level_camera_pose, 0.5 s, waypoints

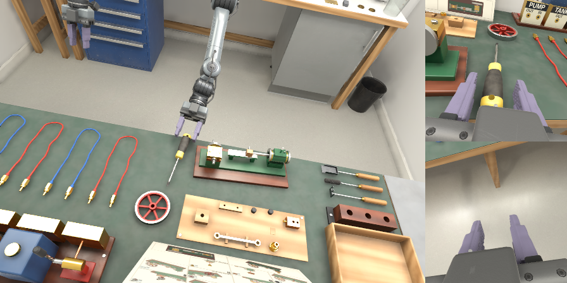R -423 602 873, -7 91 -41, -98 0 18, 40. L -1 728 574, -25 29 -92, -97 0 26, 55. Base. Camera 768, 10 79 60, 99 -13 0
R394651468493591459402500518040 L500682394475529408403500526055 B500500500

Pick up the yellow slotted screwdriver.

L499687392474519405403500526055
